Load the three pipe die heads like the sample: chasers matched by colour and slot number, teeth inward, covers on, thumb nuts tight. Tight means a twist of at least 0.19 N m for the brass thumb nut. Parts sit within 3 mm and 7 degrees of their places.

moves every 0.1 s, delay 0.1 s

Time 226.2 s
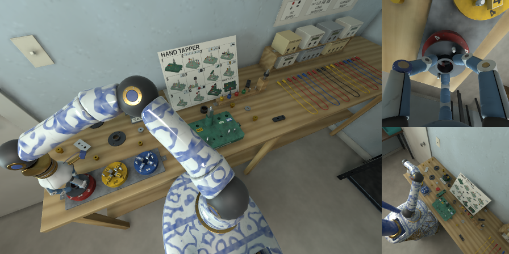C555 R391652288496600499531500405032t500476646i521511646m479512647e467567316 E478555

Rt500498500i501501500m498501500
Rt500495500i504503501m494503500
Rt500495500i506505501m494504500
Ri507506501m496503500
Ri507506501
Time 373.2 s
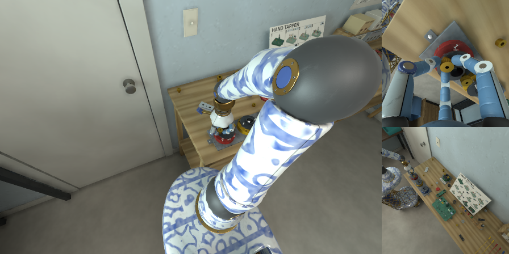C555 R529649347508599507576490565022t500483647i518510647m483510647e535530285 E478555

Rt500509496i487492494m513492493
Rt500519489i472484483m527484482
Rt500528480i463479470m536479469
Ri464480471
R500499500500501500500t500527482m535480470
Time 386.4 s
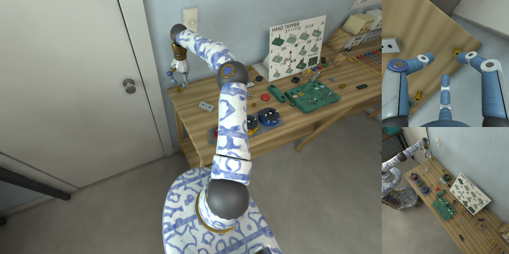C555 R483641420498600505454494588045t500469647i526515647m473515647e529577348 E478555

R491521515502487500500
R496521508
R499512503
R500502501501499500500
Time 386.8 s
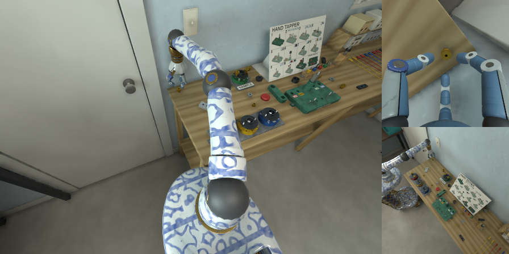C555 R478650428497600506436494576045t500469647i526515647m473515647e519588352 E478555

hold
hold
R499506502
R499513503
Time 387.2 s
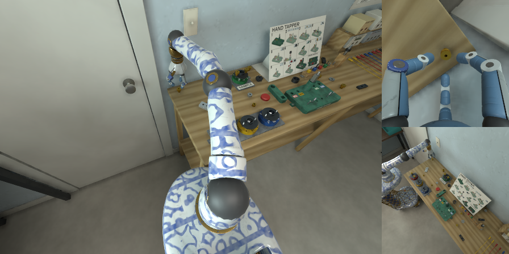C555 R478650428497600506435493576045t500469647i526515647m473515647e519588352 E478555

R499517503
R499516502
R499514501
R500513500
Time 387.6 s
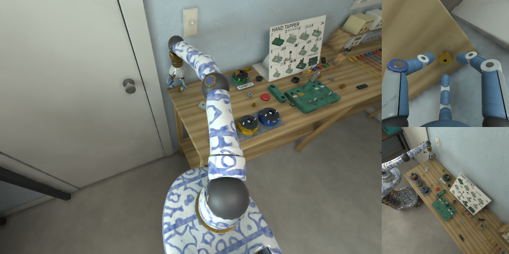C555 R478656429497600506435493576045t500469647i526515647m473515647e518591353 E478555

R500510500
R500506500
hold
hold
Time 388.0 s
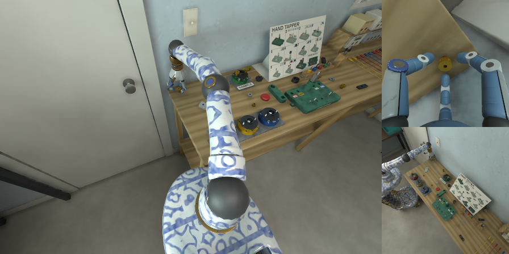C555 R478661429497600506435493576045t500469647i526515647m473515647e518593353 E478555

R500500500
hold
Rt500504500i498499500m503498500
Rt500506500i496497500m505497500
hold
Rt500506500i496498500m505497500
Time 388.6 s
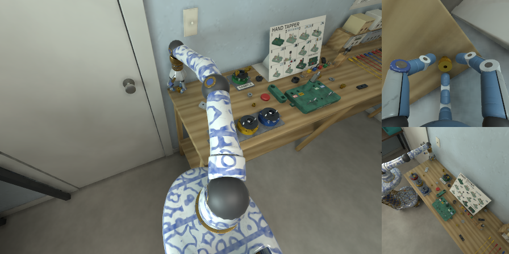C555 R478661429497600506435493576040t500473647i525514647m475514647e518593353 E478555

Rt500506500i495498500m505497500
Rt500506500i495498500m505497500
Rt500506500i496497500m505497500
Rt500506500i496497500m505497500
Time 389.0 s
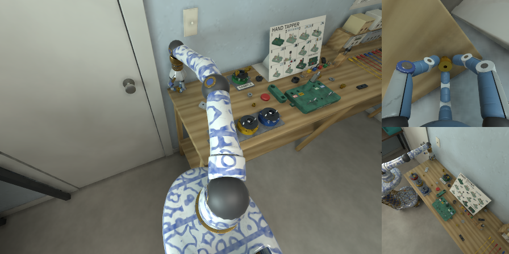C555 R478661429497600506435493576026t500480647i519511647m482510647e518593353 E478555

Rt500503500i496497500m505497500
Rt500500499i495497500m501500499
Rt500506497i494497497m508495496
Rt500515493i484491491m517490490
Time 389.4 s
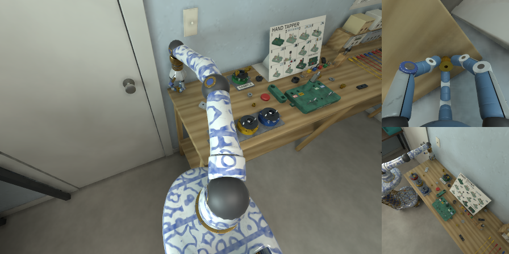C555 R478661429497600506435493576022t500482647i517509648m483510648e519593353 E478555

Rt500518491i481490488m521488487
Rt500517492m520488488
R500499500t500516492i482489489
Ri483489489
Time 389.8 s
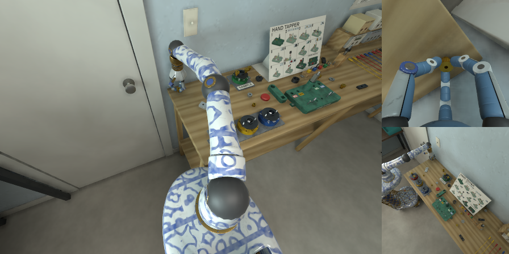C555 R478661429497600506435493576018t500484646i515509646m484509647e519593353 E478555

hold
hold
R500485500
R501470499
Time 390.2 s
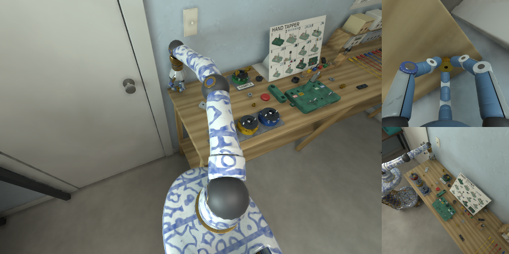C555 R478661429497600506435493576018t500484646i515509646m484509647e518593353 E478555

R502457497500498500500e499484496
R507451494500494500500e505480494
R520456483500482500500i482488489m521488487e530471491
R534467471500468499500t500518491i479487487m524486485
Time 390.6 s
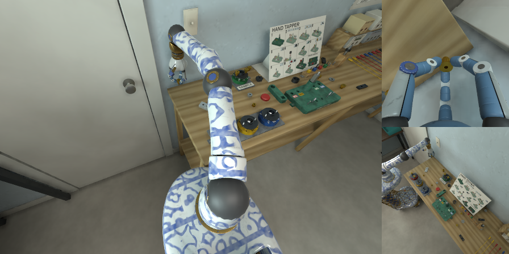C555 R480642427496600507430493571018t500484646i515509646m484509647e519586351 E478555

R545481462499458499500t500520489i477485484m526485482
R549492458499453499500t500521488i476485483m527484481
R551498456499451500500e566488471
R552500455498451500500m526485482e562496469
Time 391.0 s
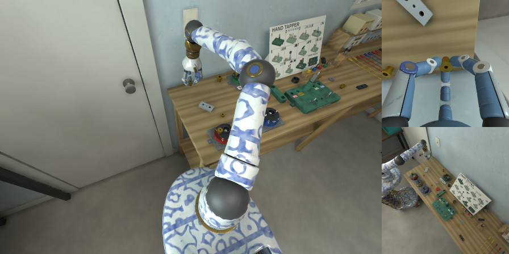C555 R499635411494600505402494517018t500484646i516509646m485509646e545573342 E478555

R552501456498451499500e555500468
R552501456498451499500e550502466
R552500455498451499500e547506464
R552501455498450499500e544509462
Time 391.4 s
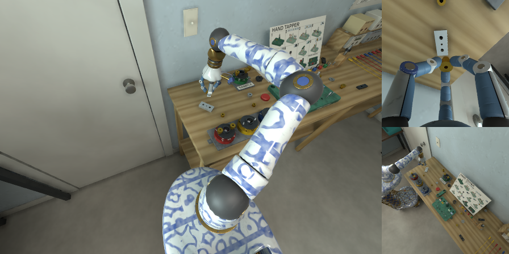C555 R518635395493600500410494456018t500484646i516509646m485509646e569571328 E478555

R552501455498450499500e540512461
R551501456498451499500e537514459
R550500456498452499500e533516458
R548501458498454499500
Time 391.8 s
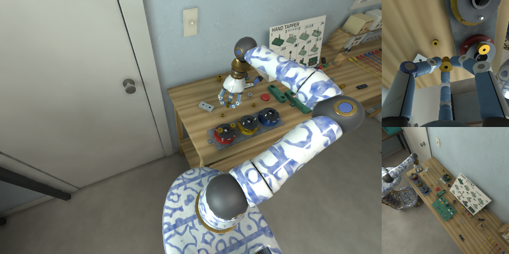C555 R540635377496600496462495408018t500484646i516509646m485509646e587576311 E478555

R539504466498462499500
R529507475498472500500
R517516485499483500500
R509522492499491500500
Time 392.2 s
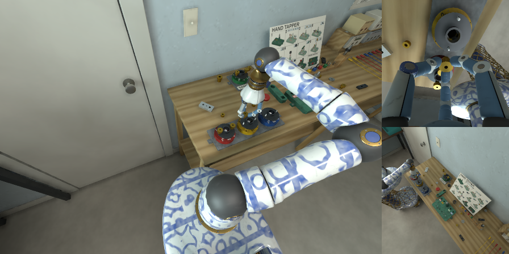C555 R558637361499600494520494402018t500484646i516509646m485509646e597582295 E478555

R503516497t500519490i478487486m523485485e504511500
Rt500520489i477486484m525484483
Rt500519490i478487486m523485485
Rt500515493i483490490m519488489
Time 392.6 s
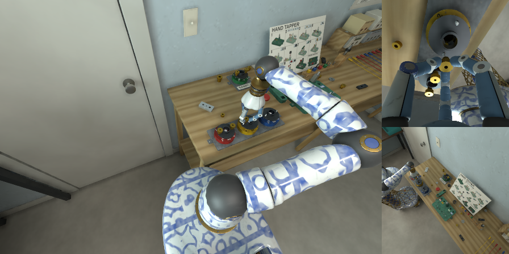C555 R559643360500600493525493403018t500484646i515509646m485508646e599586293 E478555

R500501500
R499503502
R499505504t500516492
R499505503
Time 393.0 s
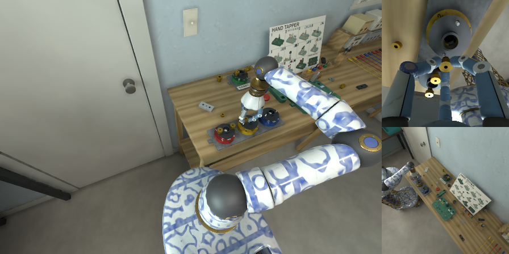C555 R559644361500600493525493403018t500484647i515509646m484508647e599586294 E478555

R500503501
R500502500
R500503500
R500503500
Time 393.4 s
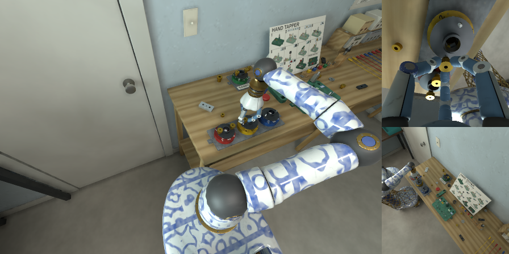C555 R559645361500600493525493403018t500484647i515509646m484508647e599587295 E478555

R500503500
hold
hold
hold
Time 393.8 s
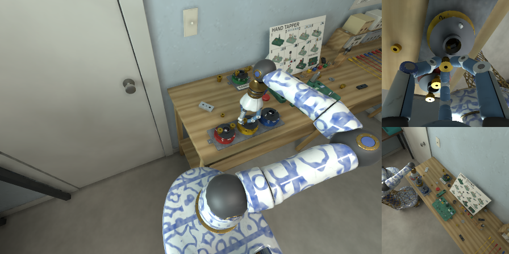C555 R559647361500600493524493403018t500484647i515509646m484508647e599588295 E478555

R500501500
R500502500
R500502500
R500502500i484489490m520489488
hold
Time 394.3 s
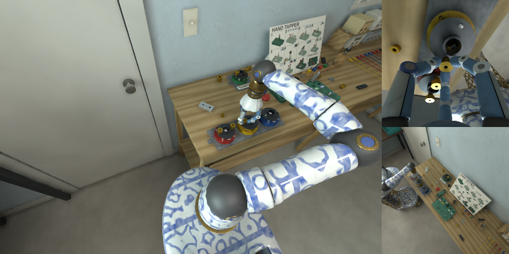C555 R559647361500600493524493403018t500484647i515509646m484508647e599588295 E478555

Ri482487488m521487487
Rt499515492i483488489m519488488
Rt499516491i482487488m521487487
R500501500t500513493i485490491m517490490
Rt500504498i495496497m506496497
Rt500499500i501500500m499500500
Rt500499500i501501500m499501500
Rt500498500i501501500m499501500
Rt500498500i502501500m498501500
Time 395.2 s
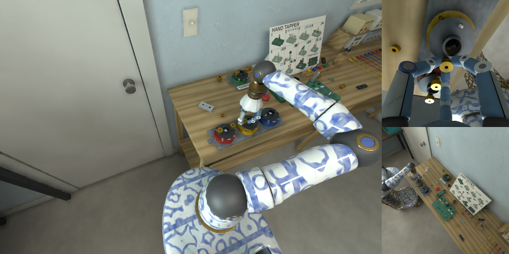C555 R559648361500600493524493403022t500483646i518510646m483510647e599588294 E478555

Rt500493500i505502500m495502500
Rt500492500i506503500m494503500
Rt500494500i504502500m496502500
Ri501501500
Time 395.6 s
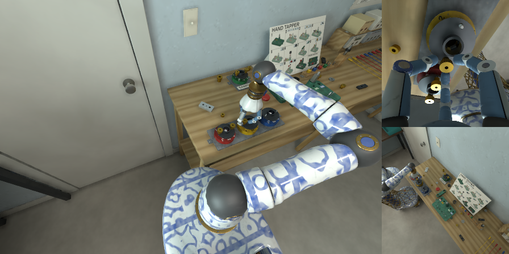C555 R559648361500600493525493403031t500477646i521512646m479512647e599588294 E478555

hold
hold
R499498499504500499500
R499497499507500499500
R499498499506500500500
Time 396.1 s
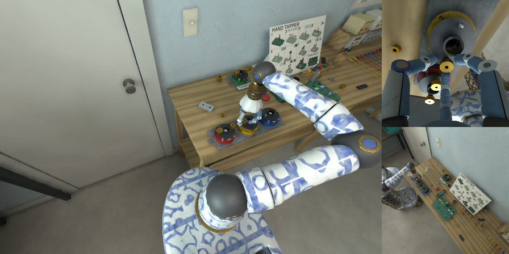C555 R559648361500600495524495403036t500474646i522513646m478513647e600588293 E478555

R500501499
R500501500
hold
hold
Rt500505500i496498500m505497499
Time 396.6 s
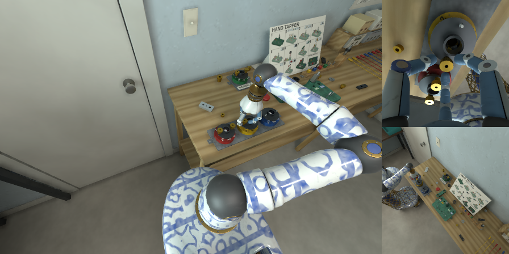C555 R559648361500600500524500403036t500474646i522513646m478513647e600588291 E478555

hold
Rt500505500i496498500m505497500
Rt500504500i496498500m504498500
Rt500503499i497498499m503498499
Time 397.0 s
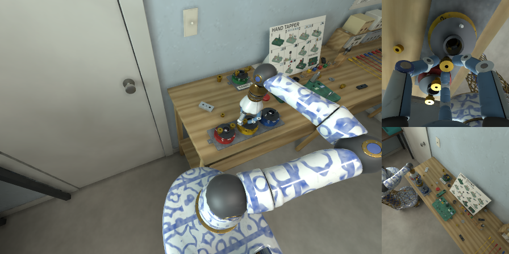C555 R559648361500600500524500403027t500479646i519511646m482510646e600588291 E478555

Rt500511495i485491493m514492493
Rt500519490i476486485m523487485
Rt500516492
Rt500509496i486492492m513493492
Rt500508496i487493493m512493493
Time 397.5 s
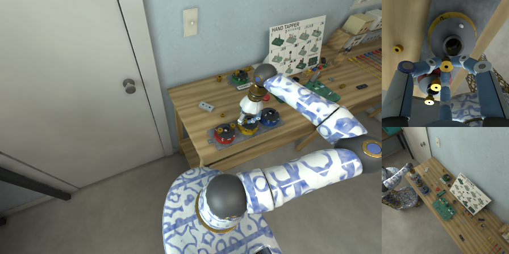C555 R559648361500600500524500403018t500484645i516509646m485508645e600588291 E478555

R500500501500513500500m512493494
R500501501500535500500e498492499
R501500500501551500500
R501500500501557501500t500509496i484491492m514491492e495484496
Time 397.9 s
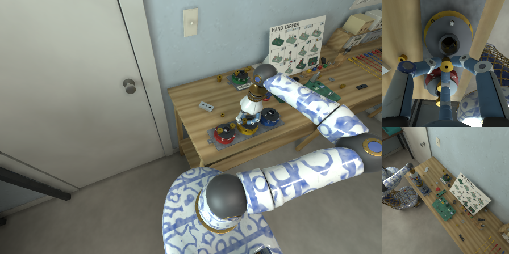C555 R559648361500600500501500400019t500484645i517510646m485509645e600586291 E478555

R501500500500558501500t500511495i482490490m516490490
R501500500500558501500t500513493i480489488m518489488e493482497
R501500500501558500500
R501500499501558500500i481490489m518490490e492482497
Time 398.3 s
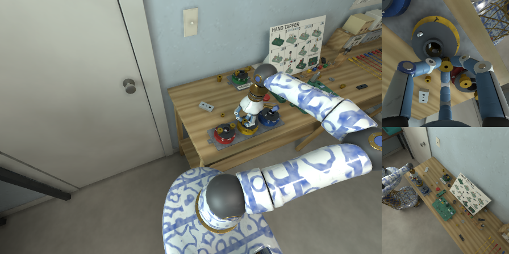C555 R559648361500600500426500433018t500484645i516509646m485508645e597579289 E478555

R501500499500557501500i480490488m518490489
R501500499500557501500t500514493i479489488m519489488
R501500499500558501500i479489487m520489487e488479497
R500500498501558500500t500515493i479488487m521488487
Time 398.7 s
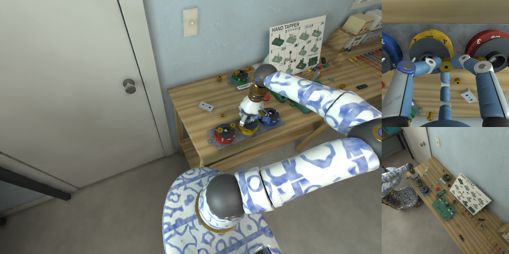C555 R560648361500600500402500522018t500484645i516509645m485508645e593570288 E478555

R500500498501557500500t500515492m521489487e486479498
R500500498500557501500
R499500498500558501500e483479500
R499500498501558500500t500513493
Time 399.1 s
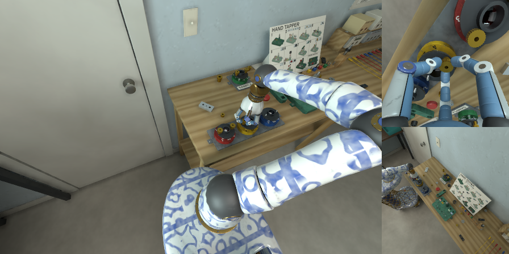C555 R559648360500600500452500588018t500484645i516510645m485509645e587561287 E478555

R499500499501557501500e480478501
R498500499501557501500
R498500499500558501500e478480504
R498500499500558500500
